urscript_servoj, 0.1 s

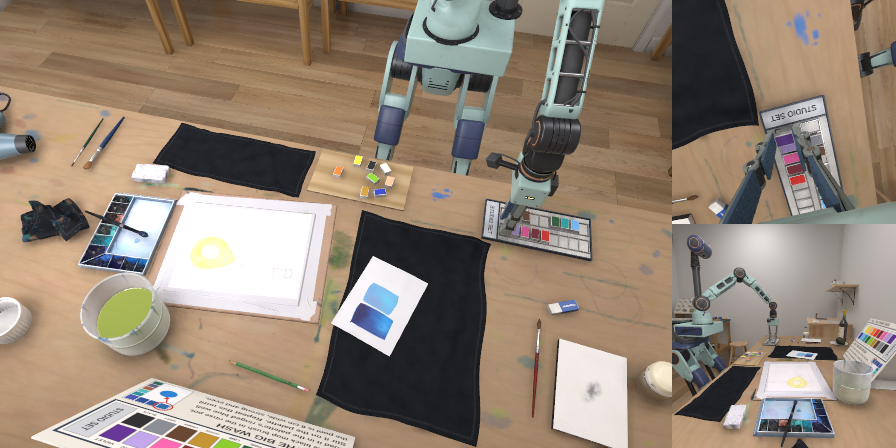R joints -41 47 -23 94 25 44 96, 512 222 50, -1 0 -100, -100 -1 1, 29. Torso joints 327. Base. Camera 1176 5 936, -52 -16 -84, -26 97 -2
servoj([-0.7160, 0.8244, -0.4007, 1.6490, 0.4338, 0.7633, 1.6739])
rq_move(201)
set_torso([0.327])
set_base([0.000, 0.000, 0.0000])

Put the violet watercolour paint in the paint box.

servoj([-0.7164, 0.8262, -0.3989, 1.6523, 0.4350, 0.7580, 1.6725])
rq_move(220)
